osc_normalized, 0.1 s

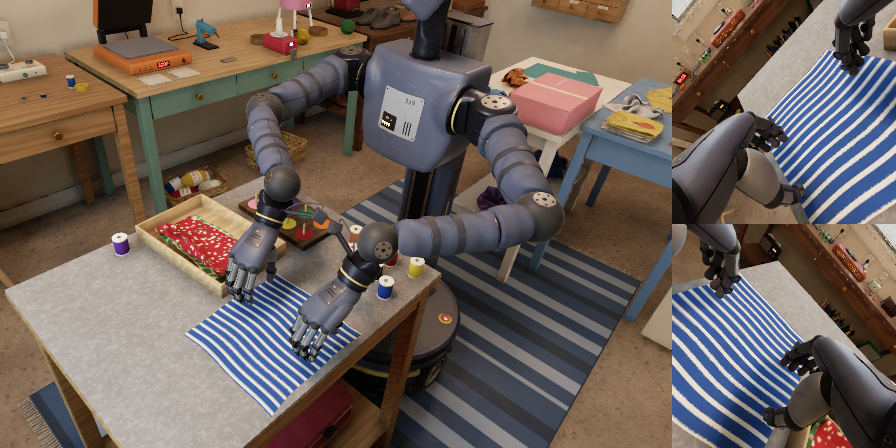R 662 91 825, -1 -1 -100, 97 25 -1, 60, tips 15 9 125, 21 85 126, 4 85 125, -13 85 121, -27 87 109. L 663 265 823, 0 0 -100, -98 19 0, 61, tips 15 -9 124, 21 -84 125, 4 -85 125, -13 -85 122, -28 -87 109. Base. Camera 1101 669 1525, -61 -53 -59, -69 72 7

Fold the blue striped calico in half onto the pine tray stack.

[0.050, 0.001, -0.018, 0.001, -0.006, 0.001, -0.27, 0.000, 0.000, 0.000, 0.000, 0.000, 0.000, 0.000, 0.000, 0.000, 0.000, 0.000, 0.000, 0.000, 0.000, 0.000, 0.048, -0.003, -0.015, 0.000, 0.000, 0.000, -0.27, 0.000, 0.000, 0.000, 0.000, 0.000, 0.000, 0.000, 0.000, 0.000, 0.000, 0.000, 0.000, 0.000, 0.000, 0.000, 0.000, 0.000, 0.000]
